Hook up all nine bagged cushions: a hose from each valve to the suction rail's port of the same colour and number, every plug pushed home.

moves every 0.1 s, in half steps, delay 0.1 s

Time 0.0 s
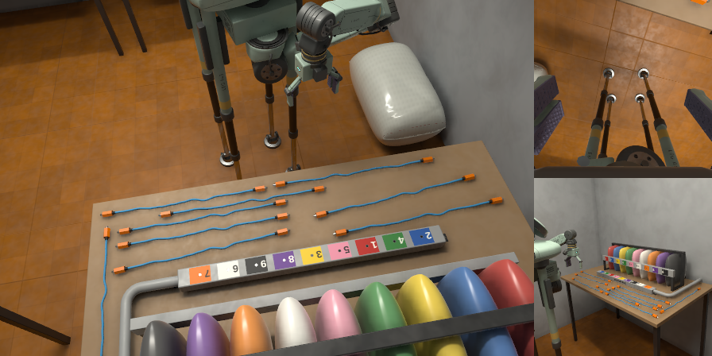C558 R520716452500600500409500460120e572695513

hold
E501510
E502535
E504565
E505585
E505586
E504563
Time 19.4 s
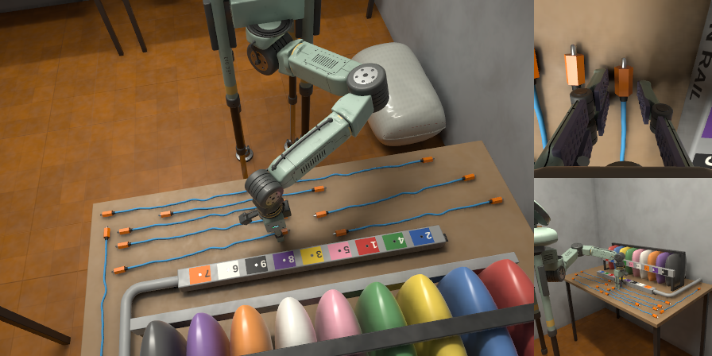C558 R493766373510599502522500402030e552690432

R500500500500498500470
hold
R500498500
hold
hold
hold
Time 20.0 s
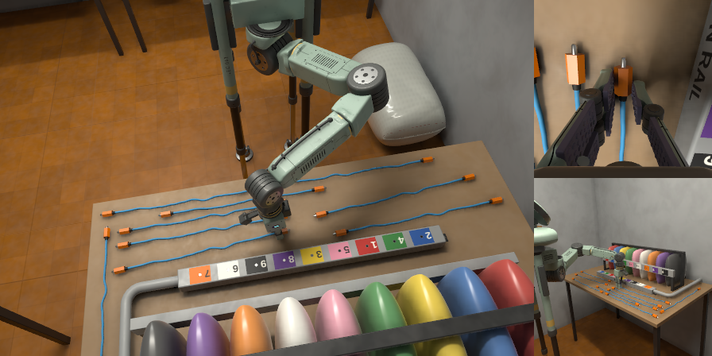C558 R493765373510599502523500403017e552690432

hold
hold
hold
hold
hold
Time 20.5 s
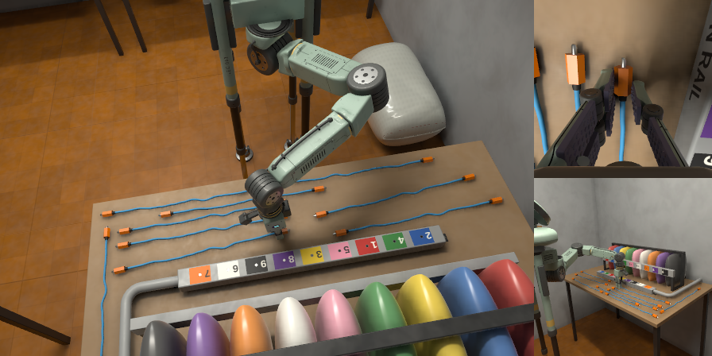C558 R493765373510599502523500403016e552690432

hold
R500474500500502500500
R498446500498506500500
R498416502498522502500
R495396503497542504500e505456523
R493386505495556503500e502454525
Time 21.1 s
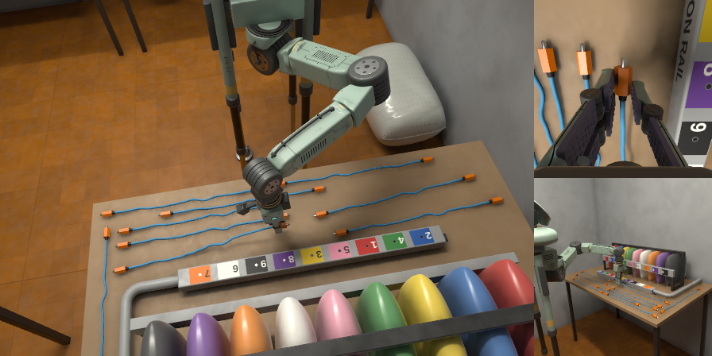C558 R493752373509600500512499401016e553686434

R487386506495562503500e503462523
R482392501495564503500e498474514
R478394488495568503500e488478500
R469408463495572503500e475490480
R460426435493572503500e458500459
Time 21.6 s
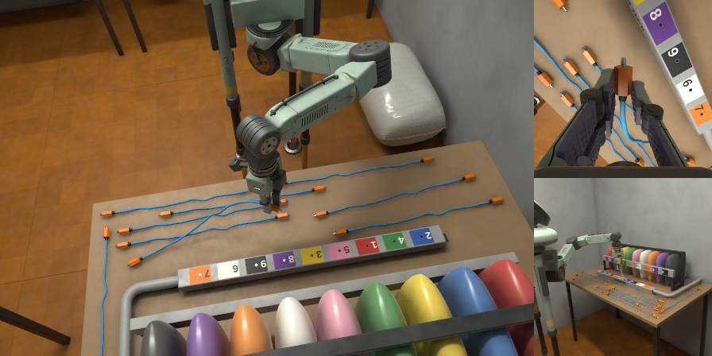C558 R488720370502599490448493415016e551676437

R453452414493570503500e444512443
R453470402493570503500e435518437
R454488396493568505500e429522438
R455504396491562505500e426528440
R464534405491554503500e437538450
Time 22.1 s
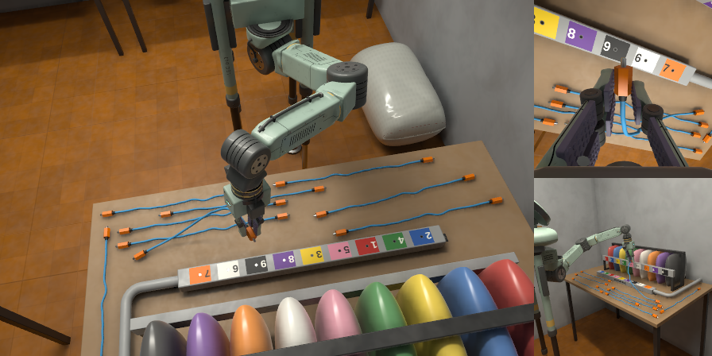C558 R476713346491599488409487462016e533680421

R474566421494544501500e454548460
R489590440496526501500e476552472
R499596451e487548480
R504570458
R505530468
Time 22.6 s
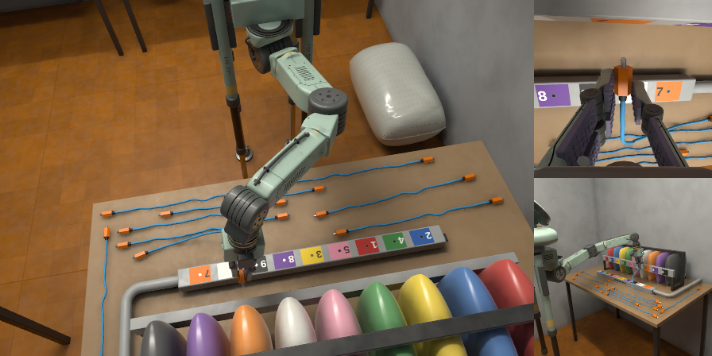C558 R473732330487598488403485483016e525692414

R503508480
R501502492
hold
hold
hold
R503502496
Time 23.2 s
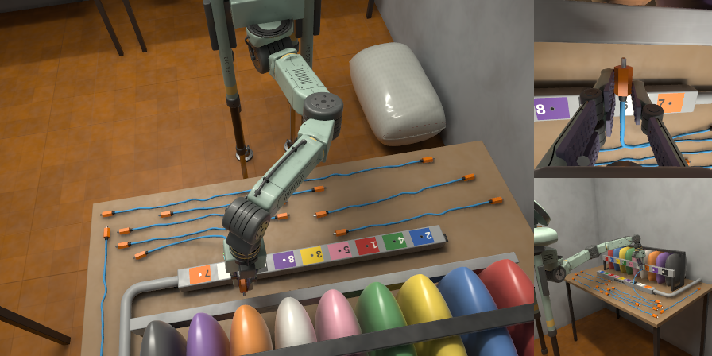C558 R473733327487598487403485482016e523692413

R505502493498502500500
R504500490
R502500490
R502500490
R502500488
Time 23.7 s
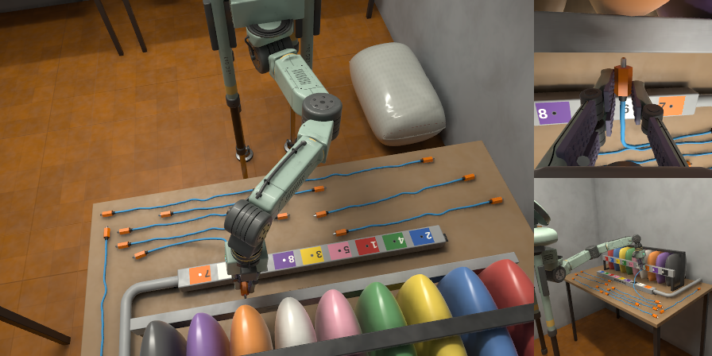C558 R474733325487598487403485483016e521693412

R502500488
R502500488
R502502486
R502502484
R502502484
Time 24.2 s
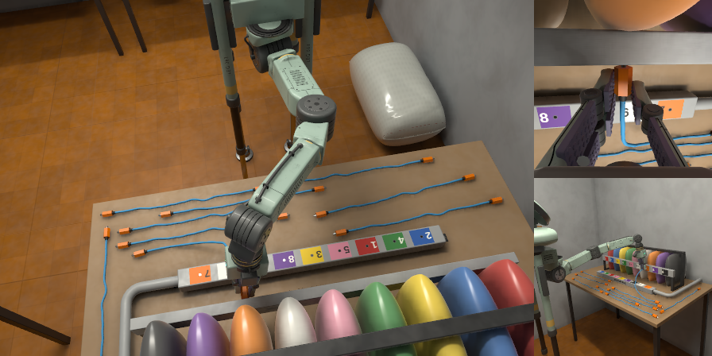C558 R474733323487598487403485483016e518693411

R503502482
R503502482
R502502486
hold
hold
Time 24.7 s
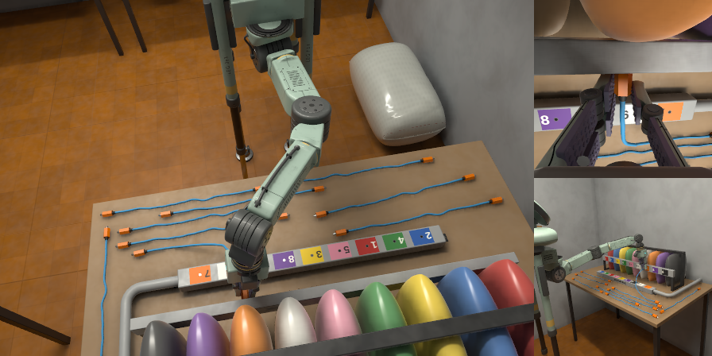C558 R474733322487598488403485483016e516693410

R501502492
R501502494
R500502498
R500502502
R499502504
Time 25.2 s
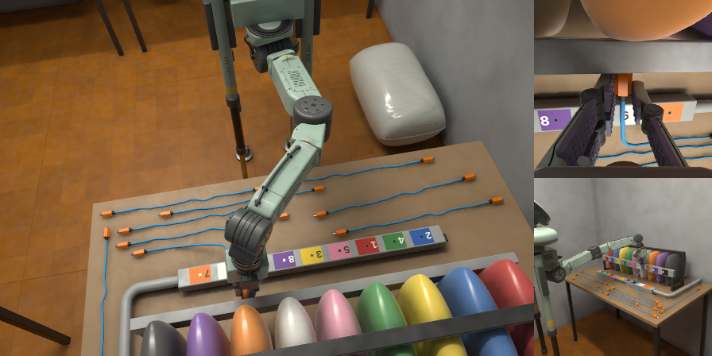C558 R474733322487598486403485483016e517693411

hold
hold
R500500500500500500500
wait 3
R500500502500500500513
hold
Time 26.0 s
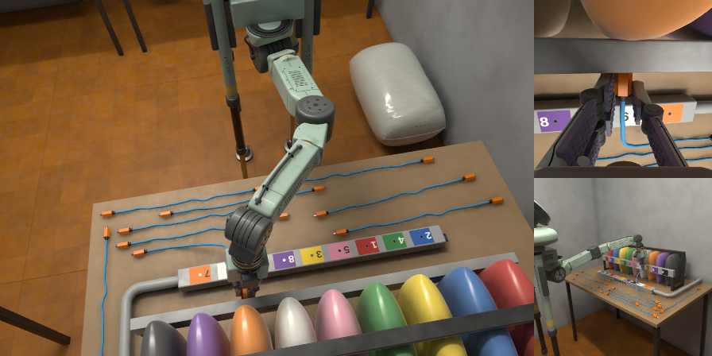C558 R474733322487598486403485483016e518693411

hold
hold
hold
hold
R503472505502500500500
R504444513502502500500
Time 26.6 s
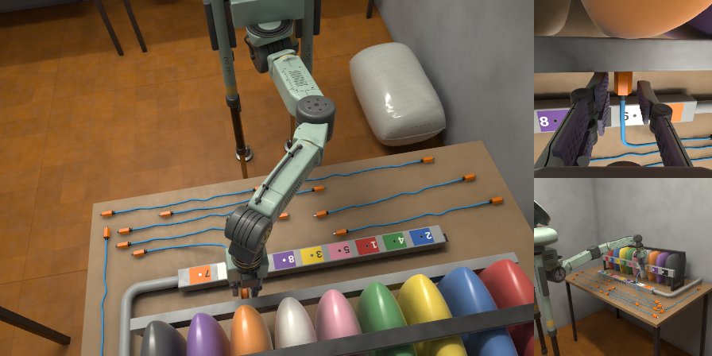C558 R474733322487598486403485483030e518692411

R487422530500512500500
R465424545498524498500
R431448550499534496500e491470507
R401478551499542496500e476482498
R387498549499546496500e465494492
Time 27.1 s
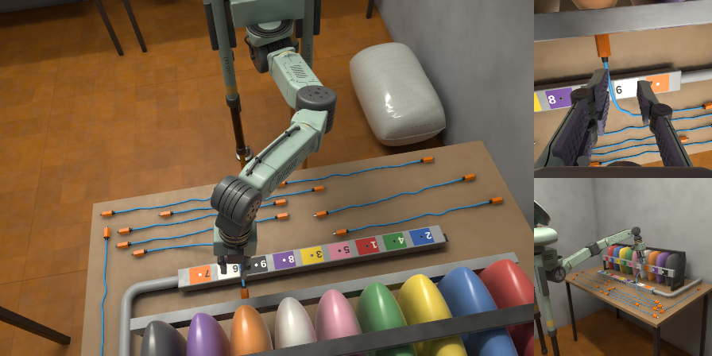C558 R464716332486598488401487503030e516685413

R385500551499548496500e455500489
R383500551499552496500e447498490
R387500549497552495500
R387500549497554495500
R389500550499552496500
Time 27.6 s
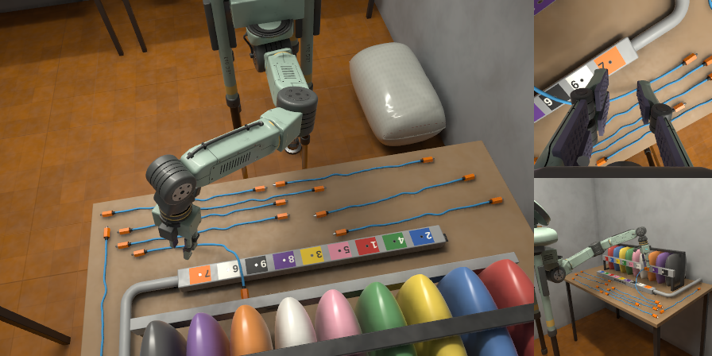C558 R437716344486599491410491543030e505684410

R385502549499554496500e420498496
R385506549497554495500e417498499
R394524546497552495500e425510500
R407550540497550495500e438524498
R439584525496546497500e471540491
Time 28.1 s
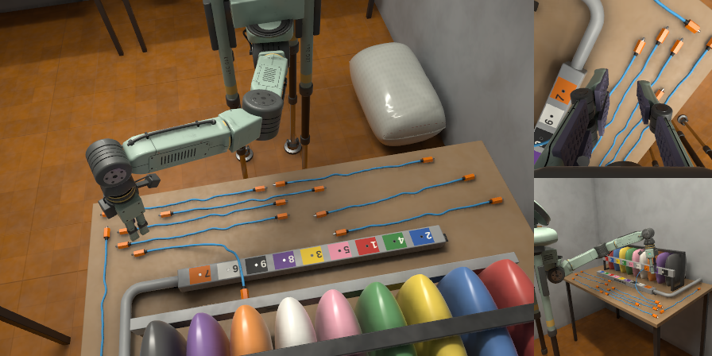C558 R404719358488599496445497584030e481686409

R470610513498544498500e496556487
R491624505498540498500e512562486
R498620500498532498500
R502592500498518500500
R502564500
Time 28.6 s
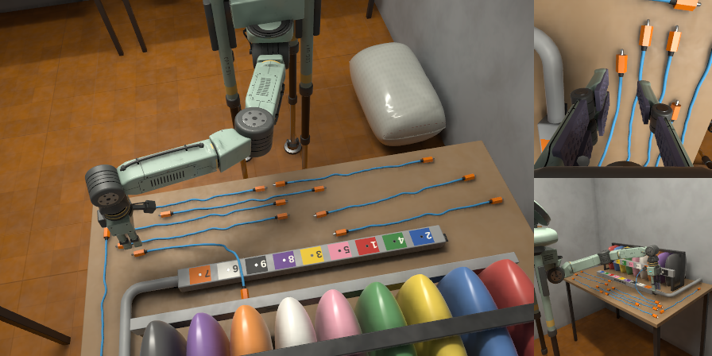C558 R398746361490599498476499597030e482699407

R500532500
R500512500500500500500
hold
hold
hold
hold
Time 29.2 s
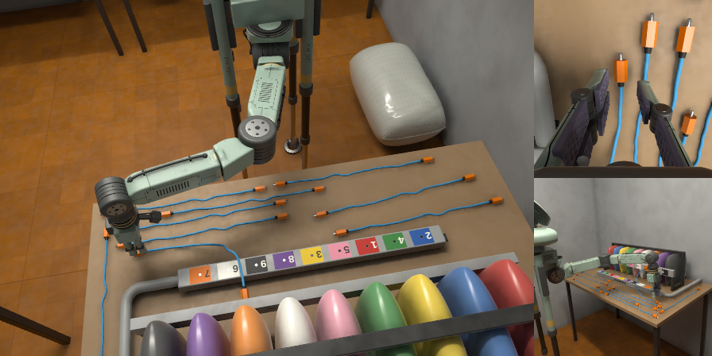C558 R398754361490599498479500598030e483704406

R500500498
hold
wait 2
R500514500500498500496
R502530498
R502544498500498500500
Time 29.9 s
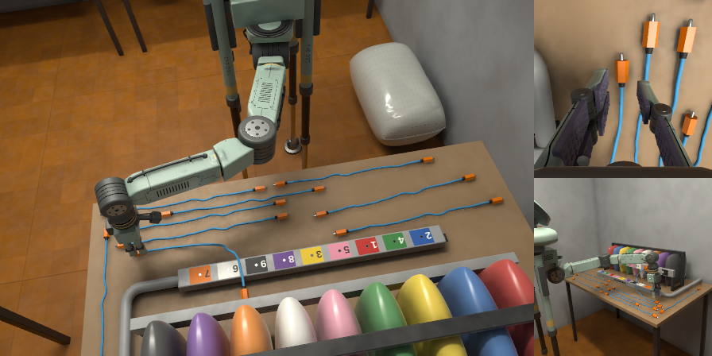C558 R398756361490599498478500598030e483706406

R502546500500498500500e506514499
R500536500e500512498
R500522500e498510498
hold
R500506502
